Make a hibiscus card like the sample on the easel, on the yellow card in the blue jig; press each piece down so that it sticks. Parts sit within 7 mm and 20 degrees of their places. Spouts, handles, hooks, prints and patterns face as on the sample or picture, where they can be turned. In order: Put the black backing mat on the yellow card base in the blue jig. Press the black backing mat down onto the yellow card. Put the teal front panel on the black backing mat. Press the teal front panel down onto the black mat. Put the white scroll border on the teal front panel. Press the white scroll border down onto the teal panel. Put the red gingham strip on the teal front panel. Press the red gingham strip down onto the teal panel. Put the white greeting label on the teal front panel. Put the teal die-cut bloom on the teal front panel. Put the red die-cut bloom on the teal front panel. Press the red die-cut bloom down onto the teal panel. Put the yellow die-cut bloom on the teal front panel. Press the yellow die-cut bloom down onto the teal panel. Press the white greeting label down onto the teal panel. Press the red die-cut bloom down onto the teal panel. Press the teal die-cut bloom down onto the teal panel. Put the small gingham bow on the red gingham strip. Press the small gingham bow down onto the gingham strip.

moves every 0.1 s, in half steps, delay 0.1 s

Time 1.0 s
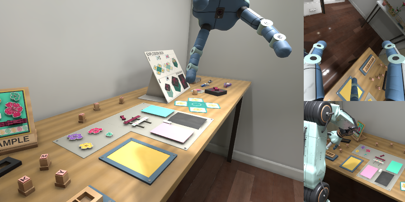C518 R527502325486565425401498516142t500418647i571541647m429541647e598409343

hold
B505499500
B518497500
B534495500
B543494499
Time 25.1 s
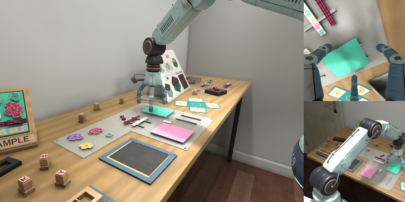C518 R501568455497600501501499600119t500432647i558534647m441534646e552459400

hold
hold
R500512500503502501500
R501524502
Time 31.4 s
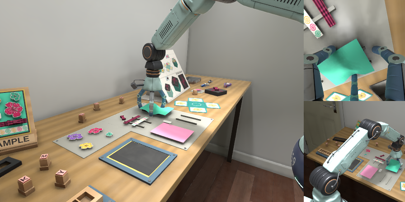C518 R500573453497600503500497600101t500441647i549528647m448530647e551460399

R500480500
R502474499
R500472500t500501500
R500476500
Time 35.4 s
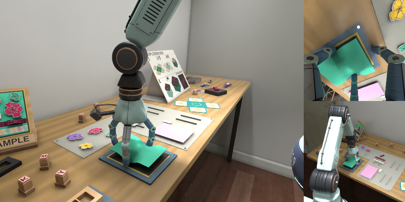C518 R486573367497600502505498600100t500441647i549528647m449529647e539441356

Rt500498500i502501500m498501500
Rt500495500i504502500m496502500
Rt500490500i509505500m491505500
Rt500491500i508505500m491505500
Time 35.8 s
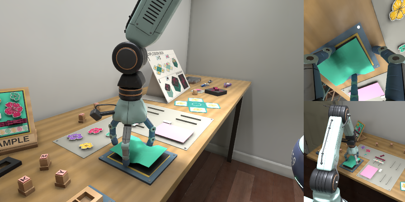C518 R486573367497600502505498600106t500437647i551529647m446531647e539441356

Rm494504500
Rt500499500m499501500
Rt500502500
Rm502499500
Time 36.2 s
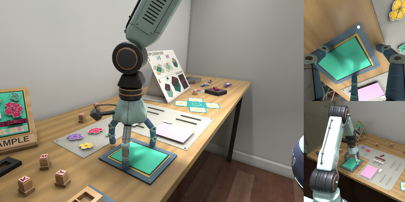C518 R486573367497600502505498600119t500432647i558533647m441534647e539441356

hold
R498500501
hold
R499500503
hold
R498500501
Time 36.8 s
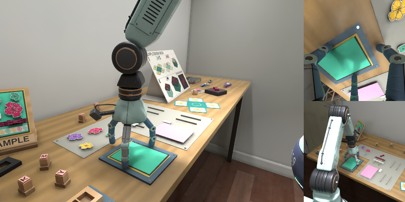C518 R485573368497600502505498600119t500432647i558533647m441534647e539441357

R498494501
R500486500
R500484500
hold
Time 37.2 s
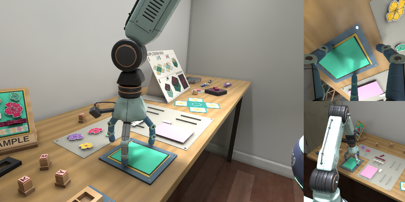C518 R485570368497600502505498600119t500432647i558533647m441534647e540439356

hold
hold
R504500498t500511500i491495500m510494500
R507500495
R508502494t500510500i491495500m510494500
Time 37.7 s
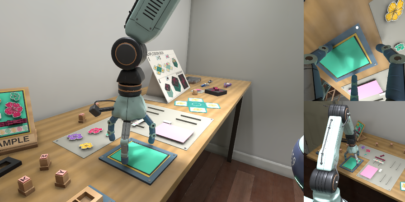C518 R486570367497600502505498600109t500438647i554531647m446531647e540439356

R508502494t500505500i491494500m510494500
R507500495t500504500i490494500m510494500
R507500495499500498500t500504500i490494500m510494500
R508502494t500507500i496498500m504498500
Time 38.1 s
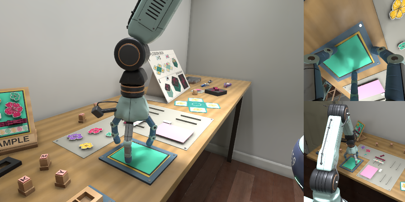C518 R487571366497600502505498600086t500446647i543525647m458524647e541438356

R508502494t500508500i496498500m504498500
R508500494t500510500i496498500m503498500
R507500495497500499500t500501500i495497499m505497499
R507502495t500504500i498499500m502499500
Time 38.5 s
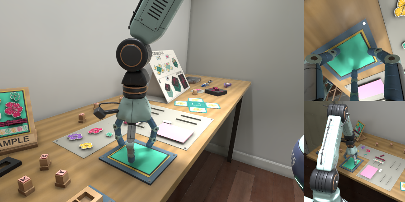C518 R489571365498600501505499600072t500455647i538522647m462522647e541438355

R507502495i497498499m503498499
R508500494m502499500
R508500494i501500500m499500500
R507502495
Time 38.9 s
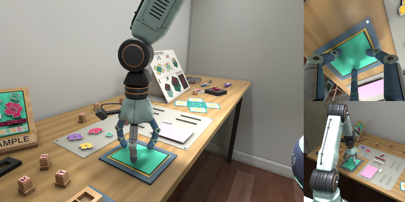C518 R491571364498600500505500600066t500457647i535520646m465520646e542437355

R505502498499500498500
R507502497i501501500
R507502495
R505506496
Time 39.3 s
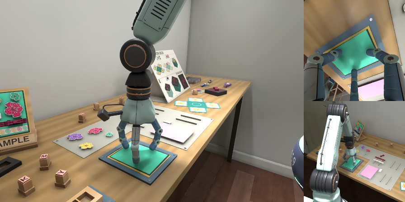C518 R492571363499600500505500600068t500458647i537521646m464520646e542437355

R502510499
R500512500
R500508500
hold
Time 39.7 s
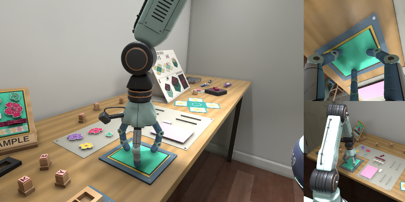C518 R493573362499600500505500600068t500458647i537521646m463520646e541438355

R500506500m500501501
hold
Rt500501500i499500501
Rt500494500i505503501m494504501
R500498500t500480499i518510500m482512500
R501488502500502500500t500473500i529517499m470518499
R500478511499506498500t500480500m473516498
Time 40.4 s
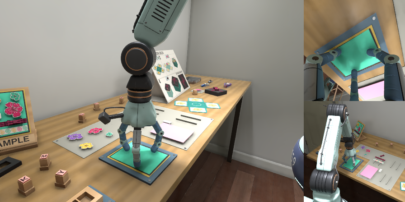C518 R493572362499600500505500600090t500446647i545526647m454527647e542437355

R502472519498512496500i511506499m489506499
R503480536499522494500i499500500m501499500
R502492554499530494500m505497501
R501498563499534492500
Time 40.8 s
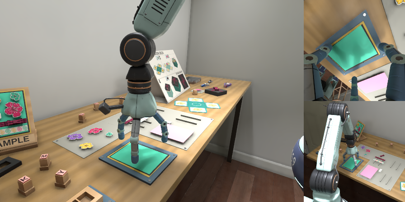C518 R493568368502600500518500598125t500432647i561536646m438536646e543436358

R503498562500534491500i499499500
R503500562500536491500m501499500
R503500562500536491500
R503498562500534491500
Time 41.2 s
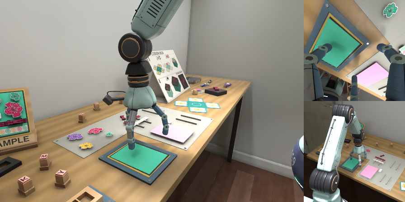C518 R494567384509600497546498589121t500431647i559534647m440534647e543440366

R503498562500534491500
R501500563500536491500
R503500562500536491500
R504500564500536491500
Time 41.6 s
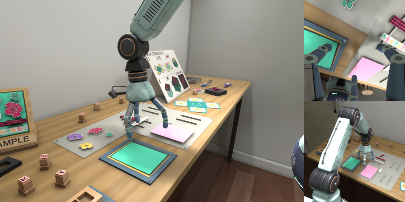C518 R495567396514599494565495576121t500431647i559534647m441534647e542445373

R503500562499534492500
R503498562499534492500
R502498560500534491500
R503500547501526493500
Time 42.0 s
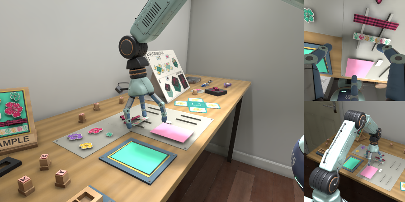C518 R496567409518598489582491556121t500431647i559534647m441534647e542452382

R502500534500518496500
R501500517
R500500504500504500500
hold
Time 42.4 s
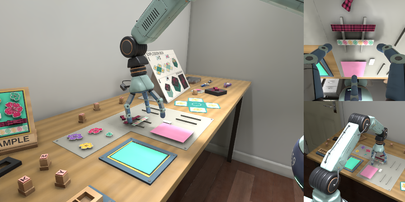C518 R496567415520597487588489546121t500431647i559534647m441534647e542454384

hold
R500514500502498499500
R501526502
R501528502
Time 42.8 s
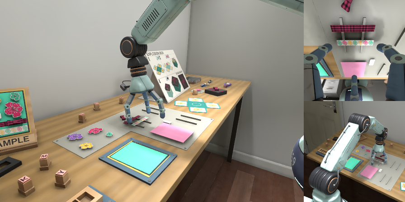C518 R496569415520597487588488546121t500431647i559534647m441534647e541456385

R501524502
R500514500
hold
hold
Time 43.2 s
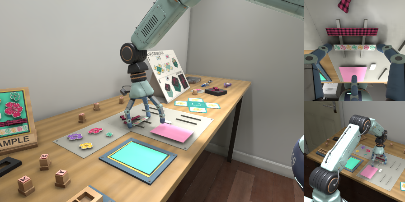C518 R496572416519597488588488546121t500432647i559535646m441534647e541458385

R500504500t500504500i495497500m504498500
R496502502
Rm504498500
R498502501t500503500i496497500m504497500
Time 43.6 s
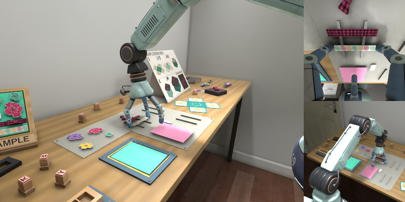C518 R496572416519597488588488546114t500435647i555533646m444532647e541458385

hold
Rt500499500m501499500
Rt500501501i496497501m503498501
Rt500502501i496497501m503498501
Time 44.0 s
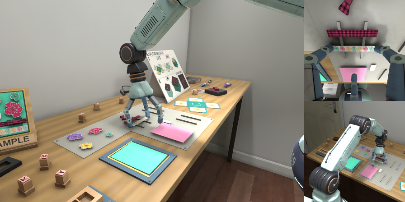C518 R496572416520597487588488546109t500435647i553531646m447530647e541458385

Rt500503500i496497501m504498500
hold
Rt500503500
Rt500502500
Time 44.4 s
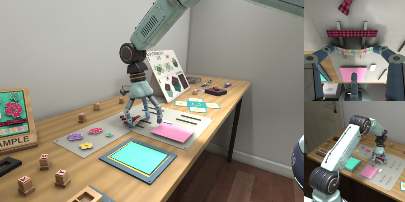C518 R496572416520597488588488546103t500438647i551530647m451528647e541458385

R500500500i499499500
R500492500i500499500m499501500
R500482500t500501500
R500470500i501500500
